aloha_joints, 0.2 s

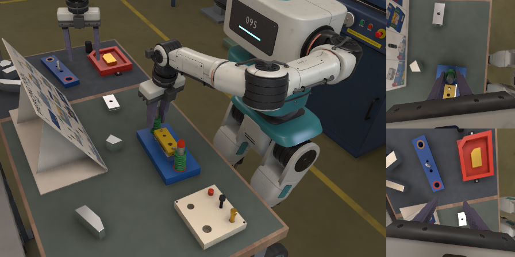R joints 116 54 -122 79 -73 83 129, 519 -400 978, 0 0 -100, -94 34 0, 78. L joints 98 15 -102 97 -85 68 3, 427 -40 919, 4 -20 -98, -98 -20 0, 32. Torso joints 365. Base. Camera 830 757 1634, -43 -64 -64, -85 52 7
[1.703, 0.255, -1.776, 1.701, -1.479, 1.181, 0.059, 0.25, 2.028, 0.944, -2.128, 1.374, -1.275, 1.449, 2.256, 0.61, 0.365, 0.000, 0.000, 0.000]

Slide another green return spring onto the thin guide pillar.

[1.702, 0.253, -1.778, 1.702, -1.483, 1.180, 0.062, 0.42, 2.029, 0.944, -2.127, 1.374, -1.275, 1.450, 2.256, 0.61, 0.365, 0.000, 0.000, 0.000]
